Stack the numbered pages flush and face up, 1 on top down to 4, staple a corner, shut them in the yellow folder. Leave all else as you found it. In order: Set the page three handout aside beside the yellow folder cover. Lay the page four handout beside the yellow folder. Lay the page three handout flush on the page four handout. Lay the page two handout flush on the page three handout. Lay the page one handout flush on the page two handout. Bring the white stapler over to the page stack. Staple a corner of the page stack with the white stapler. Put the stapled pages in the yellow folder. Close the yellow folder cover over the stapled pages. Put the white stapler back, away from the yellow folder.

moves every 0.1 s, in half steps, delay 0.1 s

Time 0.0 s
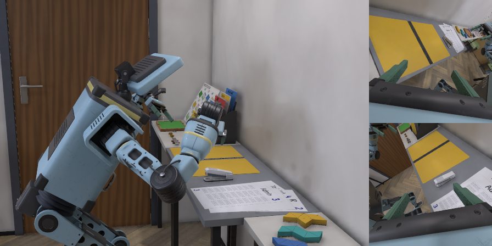C512 R523611670499566575599513490110e488623581 L477616806557555439451463421110e391640838

hold
B499499500
B498497500
B497493499
B495489498
B492485498
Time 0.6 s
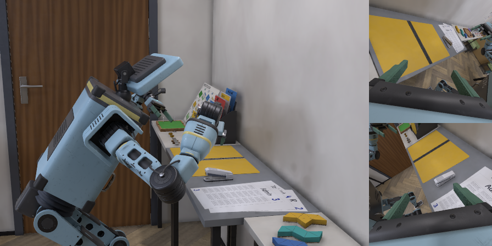C512 R523610669499566575599513490110e487623579 L476616805557555439451463421110e391640836

B490482498
B489479497
B487477496
B486474496
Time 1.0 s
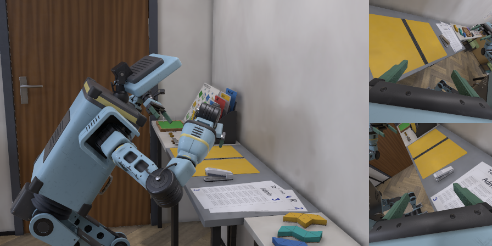C512 R521610659499566575599513489110e485623570 L475616796557555438450463421110e390640828

B485471496
B483469496
B482467495
B481465495
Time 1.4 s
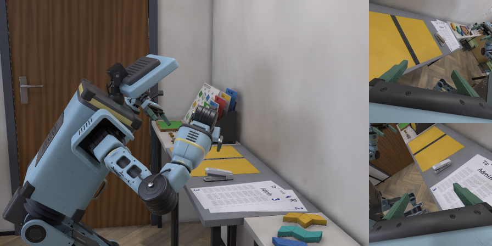C512 R517611644500566575598513488110e480623556 L473616781556555438449463422110e388640815

B481463495
B480462495
B479462494
B479461494
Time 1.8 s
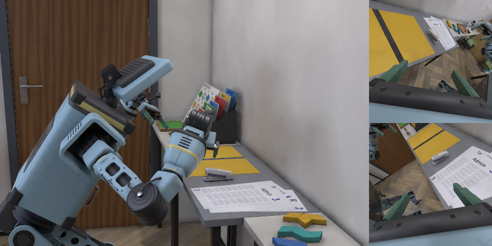C512 R513611625501566575598513487110e474623537 L471616762555555437448463423110e386640797

B479461494
B479461494
B480462495
B480463495
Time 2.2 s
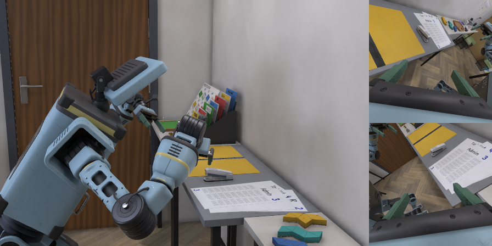C512 R507611604503566575598513485110e467623517 L468616742554555436447463424110e384640779

B481464495
B481465495
B482467495
B484469495
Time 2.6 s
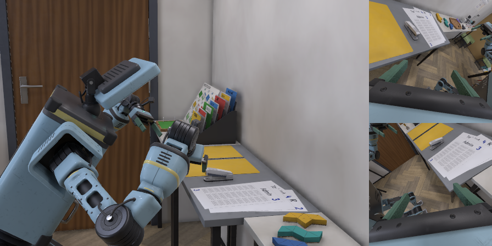C512 R501611583504566575598513483110e458623494 L464616721553555435445463425110e380640758

B485471496
B486474497
B487477497
B489480497
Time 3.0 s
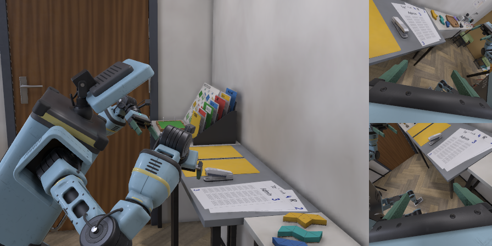C512 R497611569505566575597513482110e454623484 L462616709552555434444463425110e379640748

B491483497
B493486498
B495490498
B497493499
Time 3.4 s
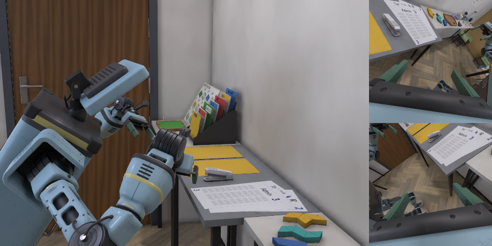C512 R494611560506566575597513481110e451623475 L460616700552555434444463426110e377640739

B498497500
hold
hold
hold
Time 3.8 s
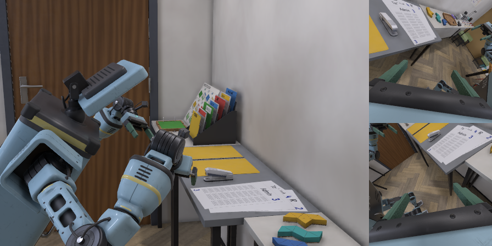C512 R493611558506566575597513481110e450623473 L459616698551555434444463426110e377640737

hold
hold
hold
hold
R500494500 L500494500
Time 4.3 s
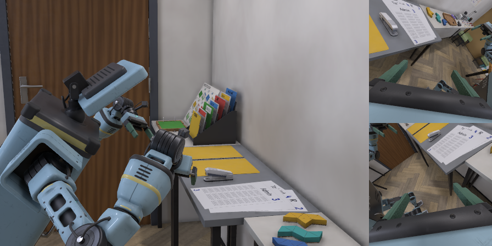C512 R493611558506566575597513481110e450623473 L459616698551555434444463426110e377640738

R500482500e500482500 L500482500e492476504
R500466500e496466499 L500466500e488456503
R498454499e497454500 L498454499501500498500e489446504
R498446499500500500500e502454504 L498446499e492440507
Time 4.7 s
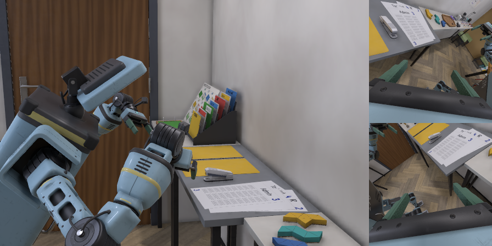C512 R493605558506565575597513481110e450619473 L459610698552555434444464426110e376635738

R500444500e505454504 L500444500e494440508
R500452500e500456503 L502452501e493448505
R500460500e497458500 L500460500e494454501
R500458500500500497500e497458500 L500458500e493454499
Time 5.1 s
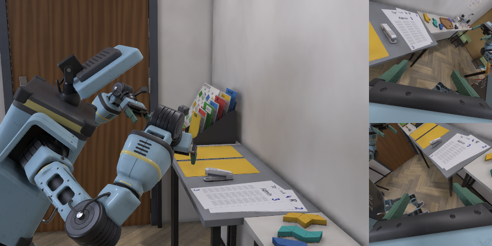C512 R493594558506565575597513481110e450609474 L459599698552555434443464426110e374622740

R500456500e496456502 L500456500e492450501
R500454500500500500500e496454502 L500456500e492448501
R500458500e494454501 L500458500e490450500
R502470501e488456499 L502470501e490456497
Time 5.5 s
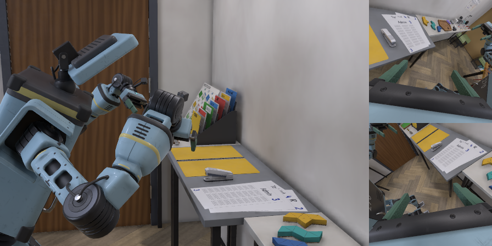C512 R493584558506565575597512481110e450599474 L459589698552554434443464426110e373612740

R502488501499500502500e488472499 L502486501499500502500e488470496
R502500501e496490499 L502500501e493488499
hold
hold
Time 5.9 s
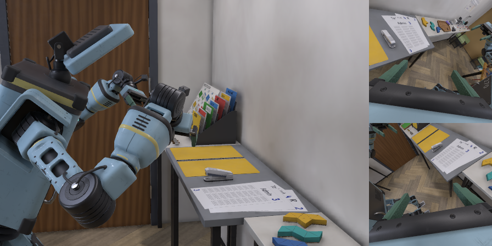C512 R493582558506566575597513481110e448593474 L459587698551555434444463426110e371605740

hold
hold
hold
L501496496498500499500
L503494490495502496500
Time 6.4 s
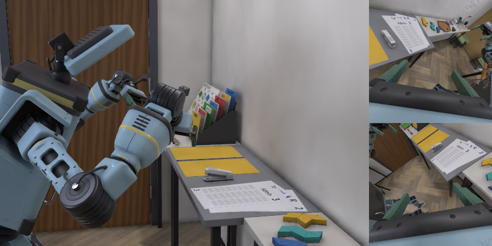C512 R493581558506566575597513481110e448593474 L459586698552554434444463426110e371605740

L505490484492506494500
L509486476489508491500
L512480469486508489500e507506498
L514474463480508487500e508506496
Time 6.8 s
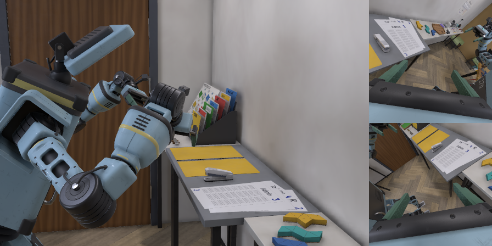C512 R493581558506566575597513481110e448593474 L461584694551547428439462431110e373606739

L515468458477510484500e514510496
L515464456474512482500e518516494
L517456452469512481500e521518493
L517448452465510480500e525518491
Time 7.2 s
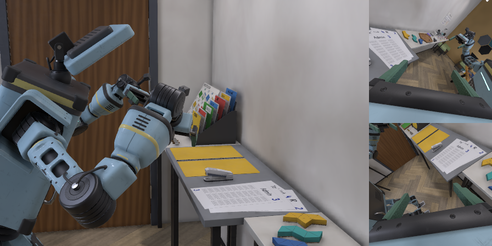C512 R493581558506566575597513481110e448593474 L464577684549527417429458444110e375608738

R500500500502500501500 L517444452462508480500e526518490
L519440454459508481500e529518490
L522436456456506481500e533518488
L524436463456504485500e537518486
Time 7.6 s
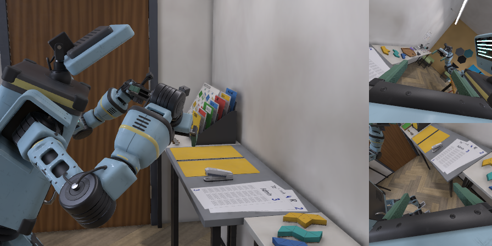C512 R493581558505565575597513481110e448593474 L469563673544491411418455464110e383613736

L528436468453502488500e540518485
L532440472452500493500e542516485
L538446474453496498500e544514483
L546452478455494502500e546512483
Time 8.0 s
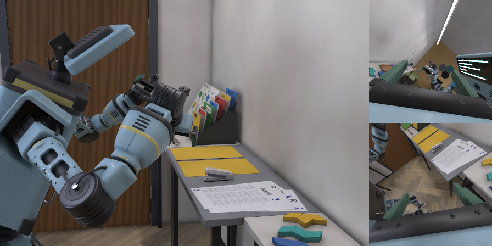C512 R493582558505566575597513481110e448593474 L474551667542462418415451479110e390615734

L553464481458492508500e548510482
L563474491463484511500e546508480
L571480507469474514500e540506481
L574488523475466516500e536504483
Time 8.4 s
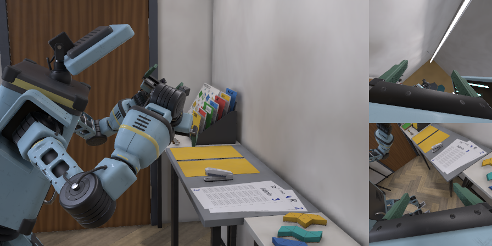C512 R493581558506565575597513481110e448593474 L487543664552442437420441488110e400617729

L576496530481462518500e535502484
L575508531485462519500
L573518527491462524500e536500483
L569528522495464529500e536498483
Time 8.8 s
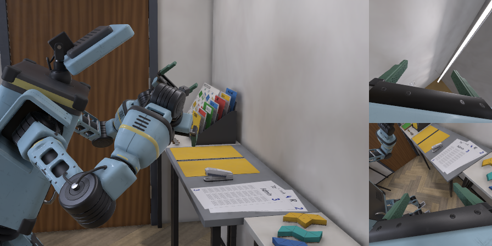C512 R493581558506565575597513481110e448593474 L503544670573444462434429477110e408618725

L564538515498468532500e538496481
L558548510501470534500e536496480
L552554502507472536500e536494480
L544558496510476539500e536490480
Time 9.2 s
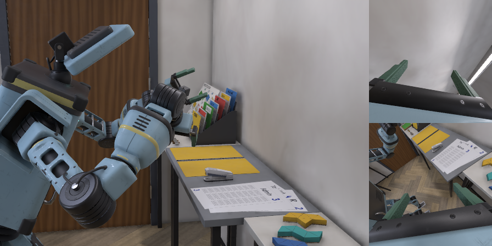C512 R493581558506565575597513481110e448593474 L517552672591464482460416465110e416618721

L535564492513480541500e535490482
L527566485516484541500e533490480
L520570481521488542500e533490480
L516574470526492541500e536488477
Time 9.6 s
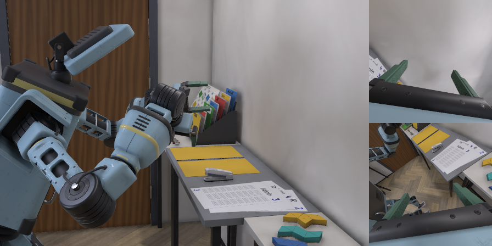C512 R493581558506565575597513481110e448593474 L524566670600494493491413451110e424616717

L515586458535496543500e538490471
L510588449541502545500e542488467
L503588444544506545500e541486464
L497584446546510542500e539486464
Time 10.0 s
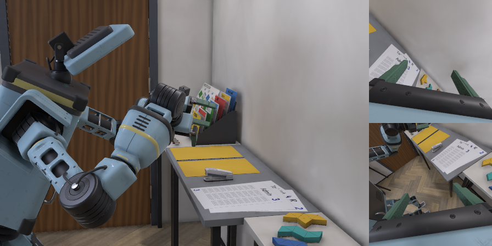C512 R493582558506565575597513481110e448593474 L527585660596528497518431430110e432614711

L490574451546512539500e534486466
L485566458543514536500e532486469
L483554464539514531500e528486471
L482548471535512527500e523488475
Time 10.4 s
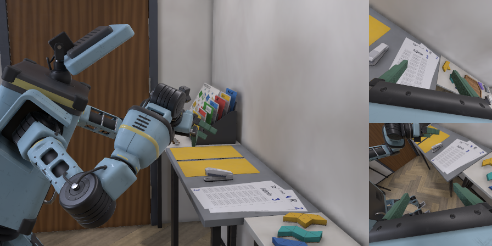C512 R493582558506565575597513481110e448593474 L525600650585553503525465410110e439611703

L481538475531512525500e521488476
L482532481527510521500
L484524485522508517500
L487518490517508514500
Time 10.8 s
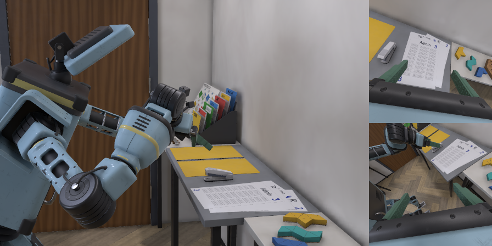C512 R493582558505565575597513481110e448593474 L521608645575565510521490403110e444608698

L491512493513506510500
L495508496508502506500
hold
L500500500
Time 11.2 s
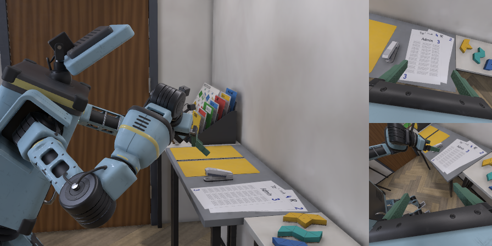C512 R493581558506565575597513481110e448593474 L519611643571569513518500402110e446606697

hold
hold
L506512502499500502460
L518526504
L532548508500502503500
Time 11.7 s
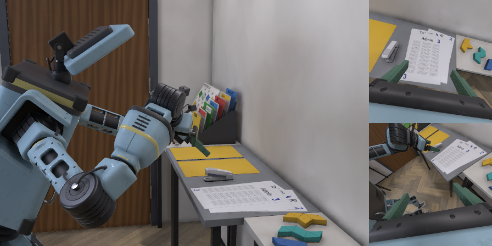C512 R493581558506565575597513481110e448593474 L520613644570570513518500402099e446607696

L545568508499502504500
L554584509499500507500
L558588510498500506500
L561590510499500504500
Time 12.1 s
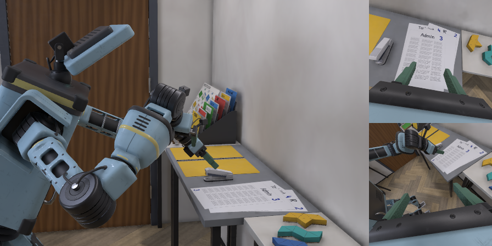C512 R493581558506565575597513481110e448593474 L531628645568573512518500402070e445610695

L560592512499502504500
L561590510499502504500
L558588510498500506500
L547574509499500504500
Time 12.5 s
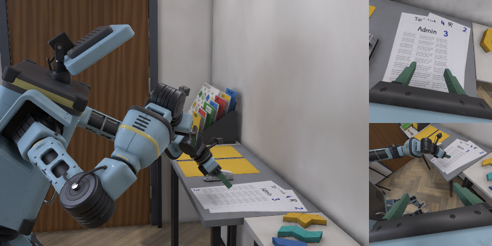C512 R493581558506566575597513481110e448593474 L545650648564576511518500402070e447613685

L533556506
L518538504
L506524499
L500514500
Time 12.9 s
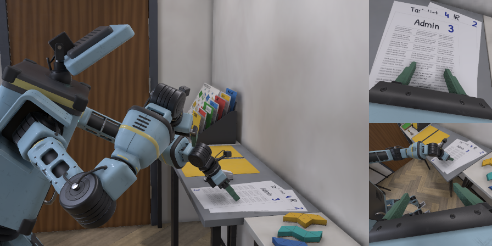C512 R493581558506565575597513481110e448593474 L550658649564576511518500402070e448613681

R501500498 L499516502500500503500
hold
hold
hold
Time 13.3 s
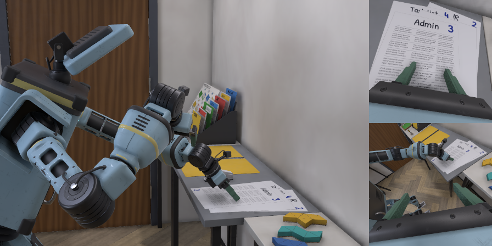C512 R493581558506565575597513481110e448593474 L550658649564576511517499402070e448614681

L497514500
L493512499
L482510496
L471508495
L457506494
L445506492
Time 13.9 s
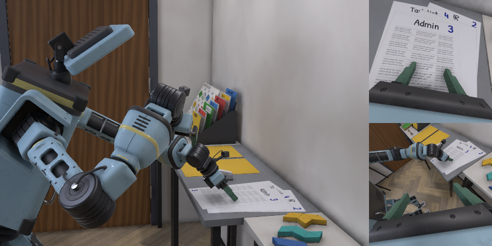C512 R493581558506565575597513481110e448593474 L547658648564576511518499402070e446615683

L436506490e469530529
L433506488
L433506488
L436506490
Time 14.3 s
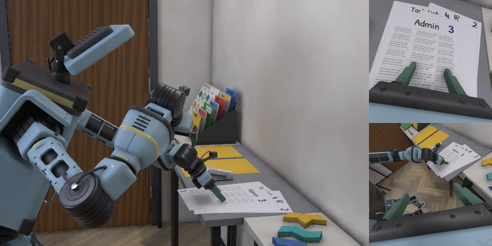C512 R493581558505565575597513481110e448593474 L535658646564576511518499402070e440621689

L443506491
L449506490
L462506493
L475504496
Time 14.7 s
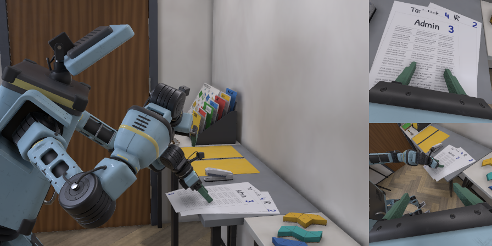C512 R493581558506565575597513481110e448593474 L523658644564576511518499402070e435624694

L483498499500500500500
L484488498497496498490
L475474496489486491490
L461464492480476484472
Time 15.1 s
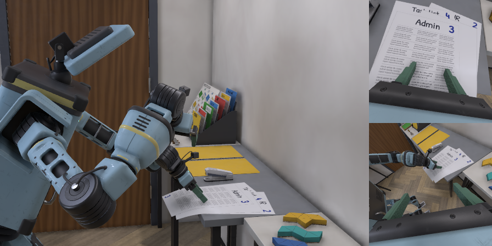C512 R493581558505565575597513481110e448593474 L519657643564576511519498402070e433625695

L447464489468466480500
L437466489459458478500
L433472488455454477500
L434478486453454476500
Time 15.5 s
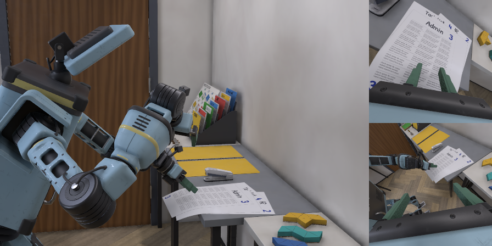C512 R493581558506565575597513481110e448593474 L508650641572569511539473412042e425632696

L439484487450458476500
L443490488449460475500e423550475
L445494489449460475500
L446496488447462476500
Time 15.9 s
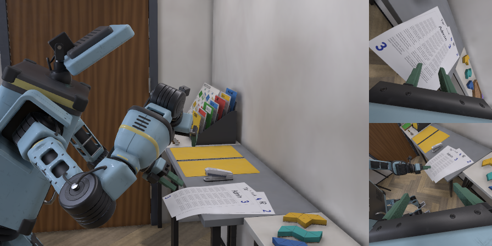C512 R493581558505565575597513481110e448593474 L494646639580559511555437445042e411643692

R500502500 L447498489452464477500
L451496492456468478500
L464496494467476484500
L480498497479484491500
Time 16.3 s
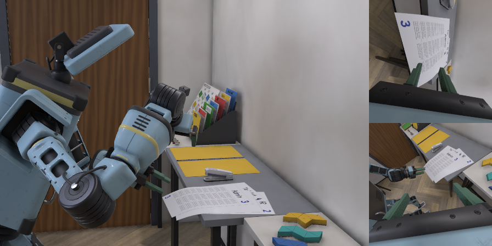C512 R493581558506565575597513481110e448593474 L483645637586550513551415487042e394651686

L491502498491492495500
L498502499
hold
hold
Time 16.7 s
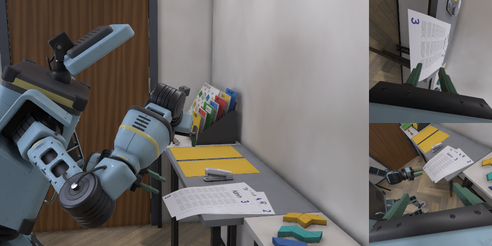C512 R493581558506565575597513481110e448593474 L480645637587547515548412500042e389652684

L500508500500500497500
L500518500500500490500
L497536500501500480500
L496548502498500470500
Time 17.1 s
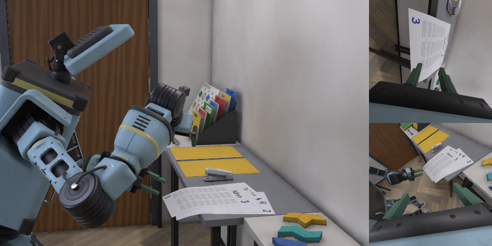C512 R493581558506565575597513481110e448593474 L480647637589544515545411499042e387652685

L495562503499500463500
L494568501499500459500e459498513
L500560500499500463500
L509544502498500470500
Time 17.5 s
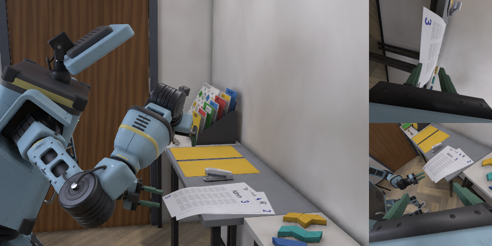C512 R493581558506565575597513481110e448593474 L479659637597520515520402500042e377652689

L523524506501500480500
L538508507499500489500
L548496507498500496500
L552490508
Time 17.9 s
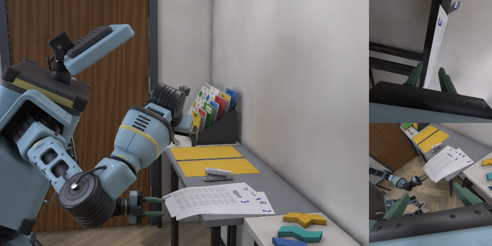C512 R493581558506565575597513481110e448593474 L484666638599504515504400501042e380652687

L549488508
L541490507
L529494505
L516496502500500500495
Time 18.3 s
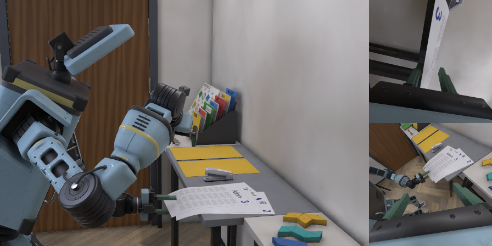C512 R493581558506565575597513481110e448593474 L494664640599504515504400501042e386652686

L507498501
L502500501500500500495
hold
L500500500500500500495
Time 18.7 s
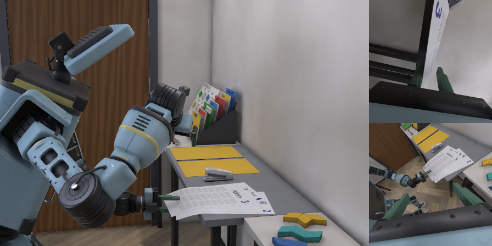C512 R493581558506565575597513481110e448593474 L497663640599504515504400501032e388652686

hold
L500500500500500500495
hold
L500500500500500500495
